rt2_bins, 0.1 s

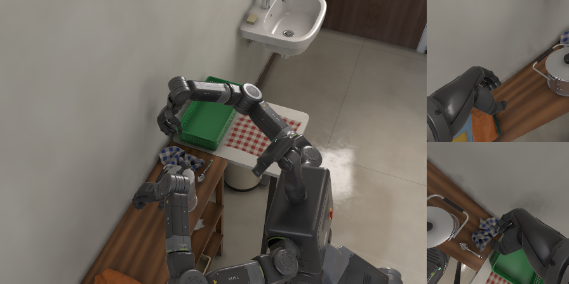R 580 -193 235, -35 -2 -94, 93 2 -35, 26, tips 15 25 125, 21 67 126, 4 67 125, -12 68 122, -28 69 109. L 532 143 243, 3 -1 -100, -99 16 -3, 40, tips 15 -19 124, 21 -74 125, 4 -74 125, -12 -75 122, -27 -77 110. Base. Camera 34 998 1656, 21 -63 -75, -95 -31 -1

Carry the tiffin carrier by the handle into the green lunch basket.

0 129 146 125 128 133 129 198 127 125 130 128 131 128 128 129 129 128 128 128 128 128 128 130 141 126 128 127 117 147 128 128 128 128 128 128 128 128 128 128 128 128 128 128 128 128 128 128
